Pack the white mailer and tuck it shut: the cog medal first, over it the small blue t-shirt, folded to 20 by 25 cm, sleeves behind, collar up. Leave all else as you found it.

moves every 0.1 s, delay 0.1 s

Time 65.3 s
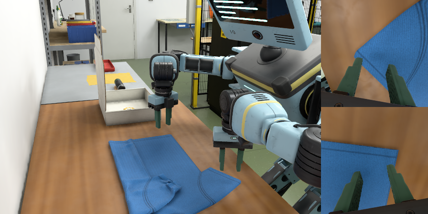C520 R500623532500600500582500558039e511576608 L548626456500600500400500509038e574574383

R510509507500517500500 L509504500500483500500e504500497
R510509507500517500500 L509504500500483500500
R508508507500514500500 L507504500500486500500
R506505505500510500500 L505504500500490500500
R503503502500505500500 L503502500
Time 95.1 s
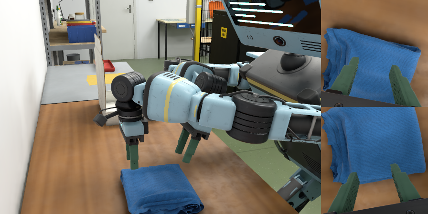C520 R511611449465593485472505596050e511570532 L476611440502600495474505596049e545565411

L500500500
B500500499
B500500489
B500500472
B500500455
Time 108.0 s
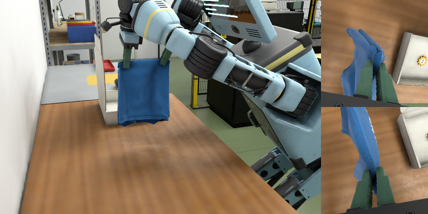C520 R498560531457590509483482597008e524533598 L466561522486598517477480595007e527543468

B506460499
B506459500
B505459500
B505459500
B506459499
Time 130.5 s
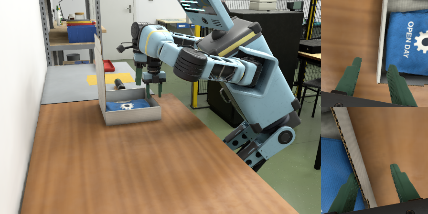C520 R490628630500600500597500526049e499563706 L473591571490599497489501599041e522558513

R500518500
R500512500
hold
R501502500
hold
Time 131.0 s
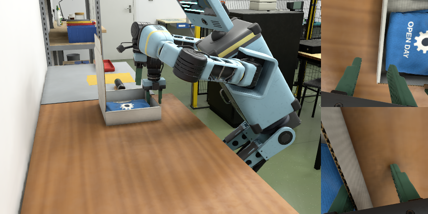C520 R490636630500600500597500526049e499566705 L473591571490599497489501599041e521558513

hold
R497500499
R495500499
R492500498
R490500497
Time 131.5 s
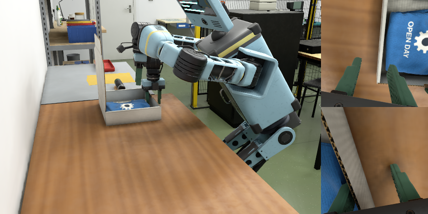C520 R489636629500600500597500526049e499567705 L473591571490599497489501599041e521558513

R490500497
R490500497
R492500498
R494500499
R496500499
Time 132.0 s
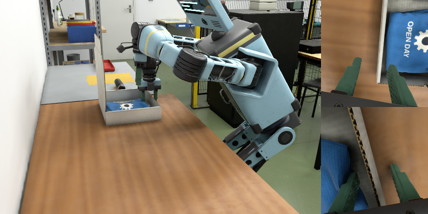C520 R484636628500600500597500526049e498567703 L473591571490599497489502599041e521558513

hold
hold
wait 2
R503493501
R505484502
R505473501499498500500
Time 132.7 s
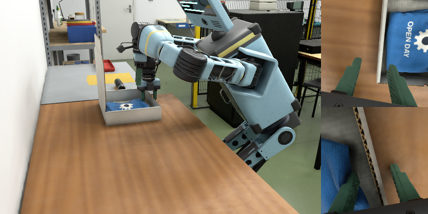C520 R484635628500600500597500526049e498567703 L473591571490600497489501599041e521558513

R503466501499495500500
R501464501500492500500
R500464500501490500500
R500468499500487499500e504482498
R500474499500484499500e503487498
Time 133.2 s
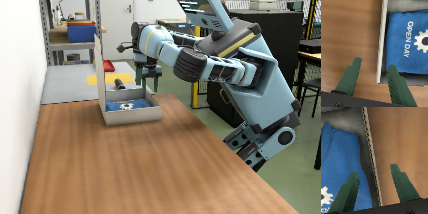C520 R485618629499600500593501536049e500559705 L473591571490599497489501599041e521558513

R499479500500482500500e502492499
R499482500500482500500
R499483500500482500500
R499485499500481500500
R498486499500481500500
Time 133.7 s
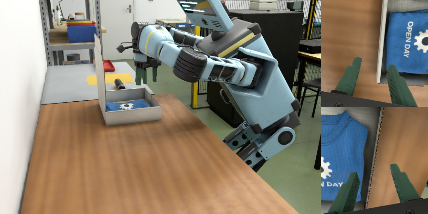C520 R485606628500600500577500564049e501554704 L473591571490599497489501599041e521558513

R498486499500482500500
R498487499500482500500
R497488500500482500500
R497489500500482500500
R497489499500482500500
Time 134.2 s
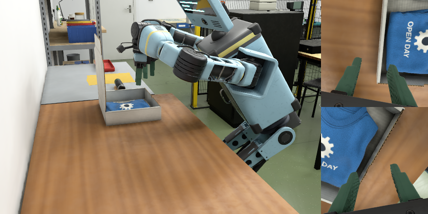C520 R484599628500600500550500586049e501553703 L473591571490599497489501599041e521558513

R497490499500482500500
R497491499500481500500e501496498
R496493499500481500500
R496493498500482500500
R495495498500482500500
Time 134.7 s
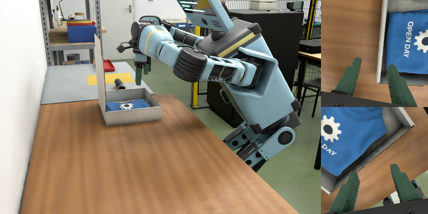C520 R482593628500600500518500598049e501552702 L473591571490599497489502599041e521558513

R495495499500482500500
R495496499500482500500
R495498499500482501500
R496499499500485501500
R497499499500490500500
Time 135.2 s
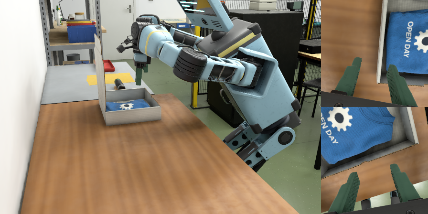C520 R480591627500600500483500599049e501553700 L473591571490599497489502599041e521558513

R499500499500495500500
hold
R500500500
hold
B500499501
B501495507
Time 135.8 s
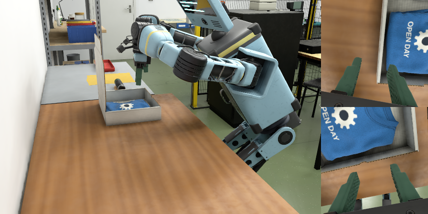C520 R479591627500600500474500597049e500553699 L473591571490599497489501599041e521558513

B503488518
B505480530
B507474539
B508471544
B509470544
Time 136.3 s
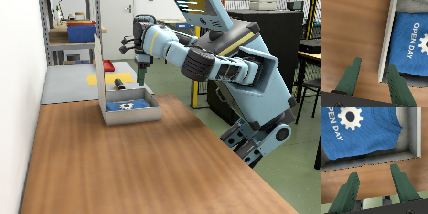C520 R476591624500600500465500594049e493553698 L476591568491599497479501598041e528558514

B508474539
B505480530
B503487519
B501495508
hold
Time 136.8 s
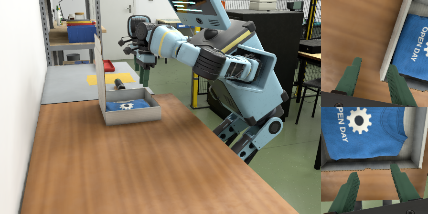C520 R473591620500600500454500589049e480553696 L480591565491599495468502595041e539558518

hold
hold
hold
hold
R500497500 L500497500
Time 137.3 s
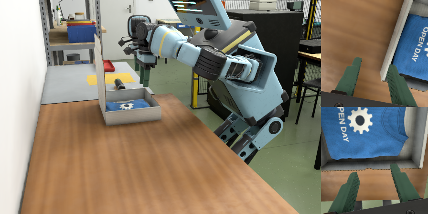C520 R474591620500600500455500589049e479553695 L480591564491599495468502595041e539558517

R500491500e499501498 L500491500e497501501
R501484500e499498497 L500484500e496499502
R500479500500500501500e501491497 L500479500500500501500e497492502
R500475500e502486496 L501474500e497488504
R500474500e502484497 L500473500e498485504
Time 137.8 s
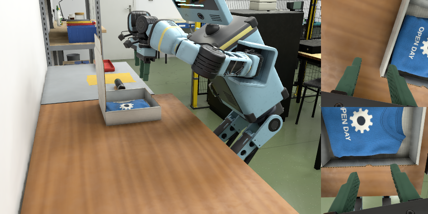C520 R474583620499600500455500589049e479552694 L480583564490599496468501595041e538557518

R500476500e503483498 L500476501e499482503
R500478500e503482499 L500479500e500482503
R501479500e503482499 L500478500e500482503
R501478500e503481499 L500478500e501481503
R500476500e504479499 L500476501e501479503
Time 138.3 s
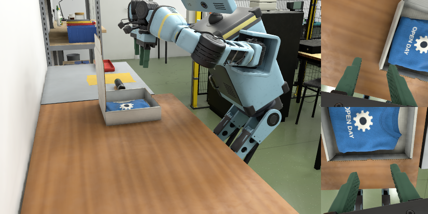C520 R474570620499600500455500589049e481542693 L480570564490599496468501595041e538548520

R500479500e504481500 L500480500499500501500e502482503
R500481500e504482500 L500481500e502482503
R499481499e504482500 L500481500500500500500e502482504
R500483500e505484500 L500483500e502484504
R500485500e506483501 L499485500e504482504
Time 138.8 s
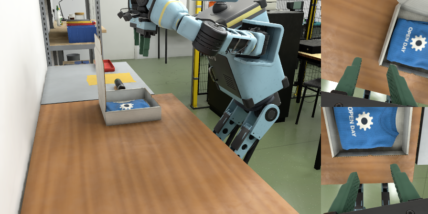C520 R474559620499600500455500589049e483532693 L480559564490599495468501595041e539537522

R499491500e505486501 L499491500e504485503
R499499500500500499500e502496500 L499499500500500499500e502495502
R499503500 Le498503502
hold
L500498500
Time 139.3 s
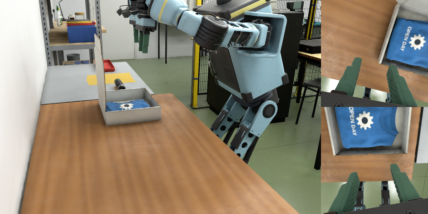C520 R473557620500600500455501589049e485527693 L480556564491600495468502595041e540533524

L501498500
R501499500
B504504500
B511512500
B519520500
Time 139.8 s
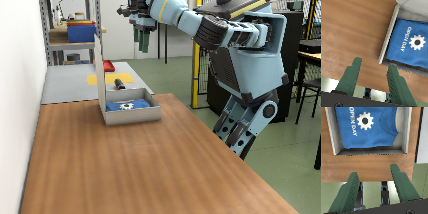C520 R473556619500600499454501589049e485527692 L479556564491599495468502595041e539533523

B526526500
B528528501
R499500499 L499500499 B526526501
B520520500
B512512500
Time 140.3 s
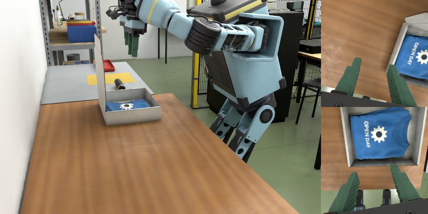C520 R463556601500600500454500589049e476527676 L469556546491599495468502595041e531533507

hold
hold
hold
hold
hold
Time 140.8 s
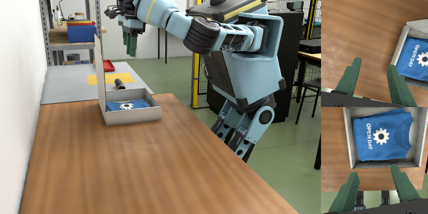C520 R463556600500600499454501589049e474527672 L469556545491599495468502595041e529533503

hold
hold
hold
R499509502500501500506e500498506 L500500500
R497520505500502501518e499498513
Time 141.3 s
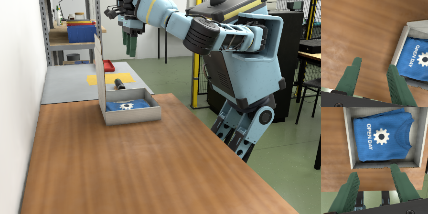C520 R462556600500600499454501589050e474527672 L469556544491599495468502595041e529533503

R495532508500504501500e498500517
R493540510499505501509e497508519
R492542511499505501500
R493544509500505501508
R494546508500504501500
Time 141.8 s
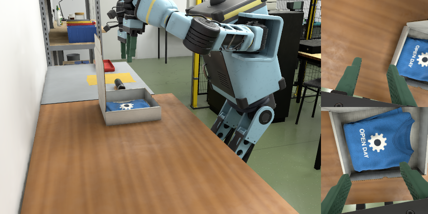C520 R459576604498600499462500592083e473530680 L469556544491599495468502595041e529533503

R493544507499504502506
R493545506499505502500
R492546505500505501505
R491544504500503501500
R491544503500503501503
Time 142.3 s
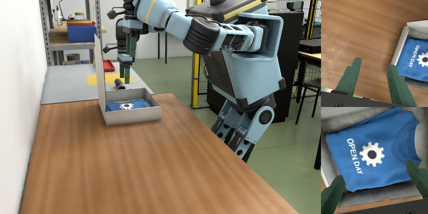C520 R455600608496600499469500595096e472543684 L469556544491599495468502595041e529533503

R491545503
R491545502500502500500
R493544501499502500500
R497544501499502500500
R499536501
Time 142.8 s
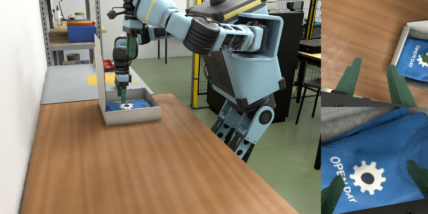C520 R451625609495600499474500596099e473555684 L469556544491599495468502595041e529533503

R500525500
R500513500
hold
hold
hold
R499502499
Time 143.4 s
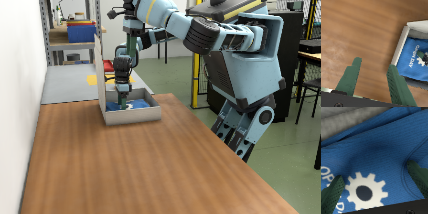C520 R451634609495600498474500597099e474561683 L469556544491599495468502595041e529533503

R498503499
R496502499
R494501499
R492501498
R492501498
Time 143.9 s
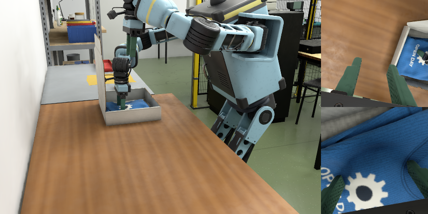C520 R449635608495600498474501597099e474562682 L469556544491599495468502595041e529533503

R492501498
R492501498
R494501498
R495501499
hold
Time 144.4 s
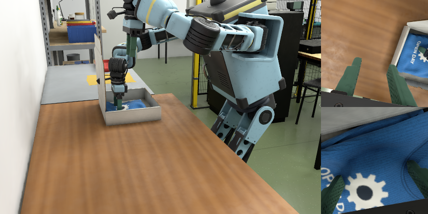C520 R446635607496600498474501597099e474562679 L469556544491599495468502595041e529533503

hold
hold
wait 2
R499491500501500500497
R500480501501500500490
R503467501500500500490
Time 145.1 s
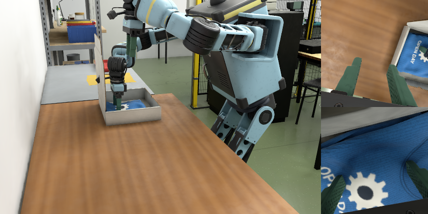C520 R445632607496600499474500597090e474561679 L469556544491599495468502595041e529533503

R507460503500500500483
R513457506
R518461510500501499486e497477517
R522464514
R524465516501500498490
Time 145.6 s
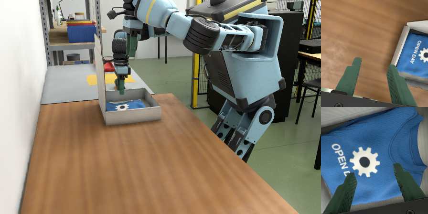C520 R451611611495600498475500597058e472550685 L469556544491599495468502595041e529533503

R526465517
R525465517500500498491
R524466517
R524465518501500498493
R524466519
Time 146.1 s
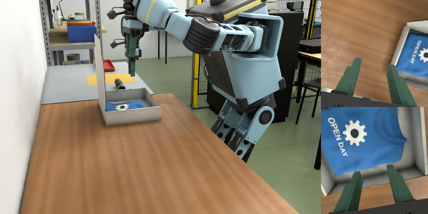C520 R465593620497600499474501597033e473541697 L469556544491599495468502595041e529533503

R523467520501500498500
R518474517
R513482512
R507490506
R502497502500500499497
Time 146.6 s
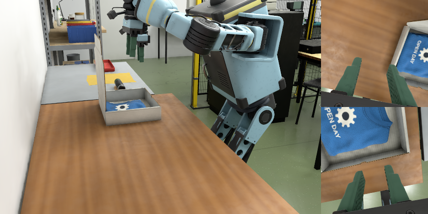C520 R475579628499600500474500597032e475534705 L469556544491599495468502595041e529533503

R500500500
hold
hold
hold
R497496504500504499500 L499499500501497500497
R493491510499508499503 L498498500503493499500e501494500
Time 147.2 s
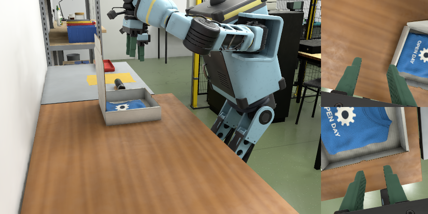C520 R475578628500600500475500597029e475534705 L469556544491599495467502594040e529533503

R489486516498513498500 L497497500504488498500e502489500
R486483519497516498500e508492522 L497497500505485498500e503488500
R483481520497518498500 L496497500506484498500e504488499
R482481519497518498500 L495497500506484498500e502487501
R482484518497518497500 L494499500506484498497e502489501
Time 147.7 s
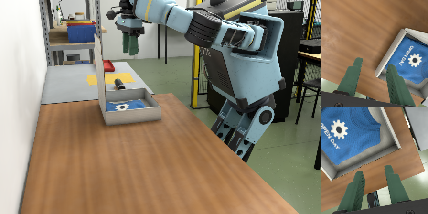C520 R468570638503600495502505600032e479531714 L467554544495600502445495583038e530527504

R481485517497518498503 L493497501506484499500e502490501
R481487517497518498500 L493498501506483499500e499494502
R480488517497518498500 L493499501506483498500e498499502
R479488516497518497500 L493499501506484498500e498500502
R479490515496518496500 L492500501507484498500
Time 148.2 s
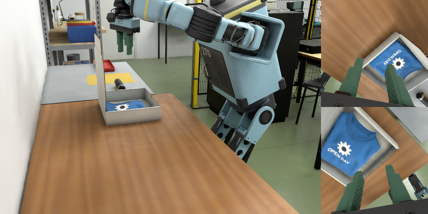C520 R457562647504599487535511593035e483529723 L463554545496599512422490562035e530524504

R478491515495517495500 L491500502507484498500
R476493516495517494500 L491502502507484497500
R474492516495517494500 L491500503508484498500
R473492516495516494500 L490501503508483498500
R474493514495516494500 L489501503508483498500
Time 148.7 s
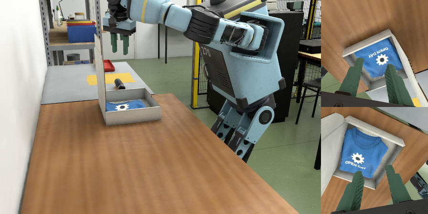C520 R445557656509597476564513576035e485530726 L458554546495597525407487534035e528525505

R473494511495517494500 L488501504508484498500
R472496507495517494500 L487502504508484498500
R472497503495516494500 L486503504508484497500
R472499497495516494500 L485503505509484497500
R472502492494515493500 L484504506509484497500
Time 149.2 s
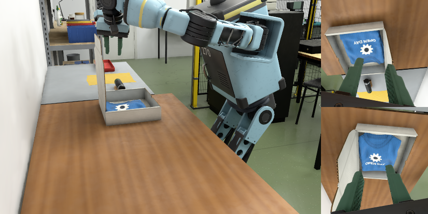C520 R430555660511592463585510551035e483530724 L452555548491593537401490502035e527528507

R471506488494515492500 L482507507510485496500
R470509486494514491500 L481508508510486496500
R474509486495511493500 L484508507508489497500
R482507488496508495500 L488506505506492498500
R491503493498505498500 L494503503503496499500
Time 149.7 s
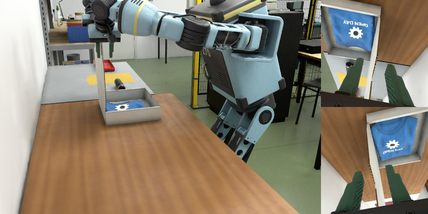C520 R415558654514586451596501529035e477532711 L443558552487586549403499477035e523532511

hold
L500500500500500500500
hold
hold
R501503498 L500503502
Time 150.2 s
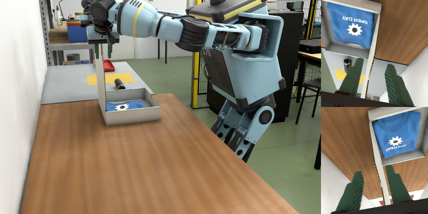C520 R414559653514585450597500526035e476532708 L442559552487585550403500474035e522532512

R502507496500500500497 L499507504500500500497
R502512494 L499512507
R502515492500500500495 L498514509500500500496
R503516491 L497516509
R503516491500500500493e501504503 L498516509500500500493
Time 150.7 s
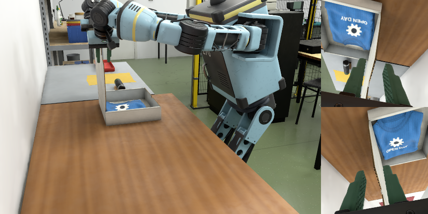C520 R415564650514585450597500526028e476535709 L441564555487585550403500474028e521535512

R503517491 L498516510
R503515491500500500495 L498515509500500500495
R502513492 L498513508
R501509495 L498509506
R501504497
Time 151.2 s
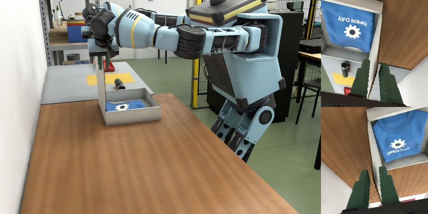C520 R416572645514585450597500526016e476538709 L440572560487585550403500474016e520539513

hold
R500500500 L500500500
hold
R500501500500500500492 L500501500500500500492
hold
hold
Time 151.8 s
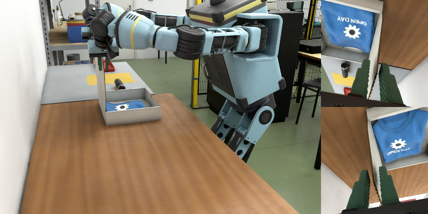C520 R416573644513585450597500526014e476538709 L440573560487585550403500474012e520540513

hold
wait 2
R501499500500503500500 L501500500500497500500
R502499501500507500500 L502500501500493500500
R503500501500510500500 L503500501500489500500
R504501500499513500500 L504500501500487500500e512496486
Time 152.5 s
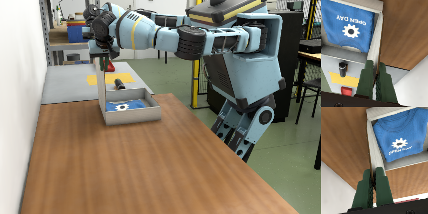C520 R417573645511585449598500521006e477538711 L440573561484585550405500470006e521540512

R504500500499515500500 L504500502500486500500
R504500501500515500500 L504500502500485500500
R504500500500515500500 L504500503501485501500
R504500499500515500500 L503500503501485501500
R505500499500515500500 L503500503500485500500
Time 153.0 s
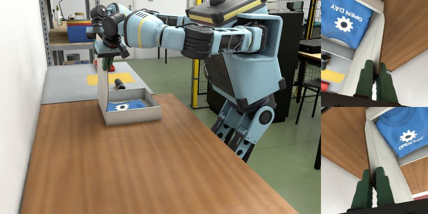C520 R419573645497585448600500495008e481539721 L442573561472585544416500446007e526538505

R505500498500515500500 L503500504500485500500
R505499497500515500500 L503500504500485500500
R504499497500515500500 L502500505500485500500
R504499496499515500500 L502500506500485500500
R504500496499515500500 L502500506500485501500
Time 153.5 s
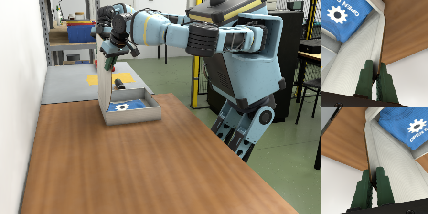C520 R421573645483586451595500467008e484538726 L444573562461585534434500425008e529536502

R505500495500515500500e504493505 L502500506500485501500
R505499495500515501500 L502500505500485500500
R504499495500515500500 L501500505500485500500
R503499496500515500500 L501500506500485500500
R503499496500514500500 L501500506500485500500
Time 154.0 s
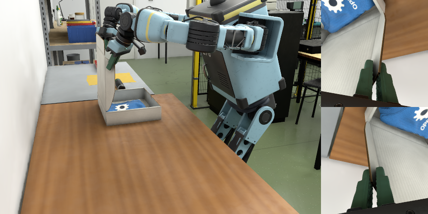C520 R423573644470585457582500442007e486535729 L445573564452585522458500409007e529532503

R504499495500514500500 L501500506500485500500
R504499495500515500500 L501500506499485500500e493491509
R503499495500515500500 L500500506499485500500e493489510
R503499495500515500500 L500499506500485500500e492492511
R503499494500515500500 L500499506500485500500
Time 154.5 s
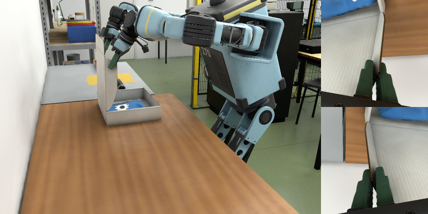C520 R425573642459585467562500422007e485533727 L446573567448585508485500401007e527529506

R503500494500515500500 L500500506500485500500
R502500495500515500500 L499500505499485500500
R502500495500514500500 L499500505499486500500
R502500495501514500500 L499500506500486500500
R501500496501512500500 L499500504500488500500
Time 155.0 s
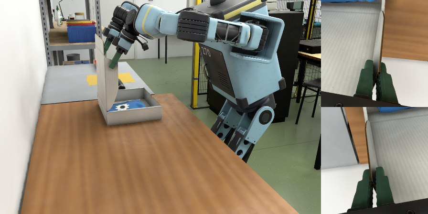C520 R426573640452585479539499408007e483532723 L446573569448585493513500401007e522526513

R500499496500509500500 L498500503499491500500
hold
L499500502500499500500
hold
R500500499 L500500501500500500500
